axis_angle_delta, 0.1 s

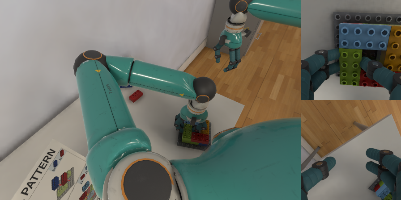R 515 -170 161, -7 -1 -100, -98 -21 7, 45, tips 0 -32 145, 12 31 147, -12 31 147. L 317 38 46, 3 4 -100, -43 -90 -5, 25, tips 0 21 144, 12 -22 146, -12 -21 146. Base. Camera 28 216 640, 61 -9 -79, -20 -98 -5

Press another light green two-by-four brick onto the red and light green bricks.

right position: 0.1 0.0 0.0; thumb: 0.0 0.0 0.0; index: 0.0 -0.1 0.0; middle: 0.0 0.0 0.0
left position: -0.1 0.3 -1.5; rotation: 0.87 0.32 0.36 0.8; gripper: 1.0; thumb: 0.0 -2.3 -1.0; index: 0.0 1.9 -0.7; middle: 0.0 2.0 -0.7
base: 0.0 0.0 0.0
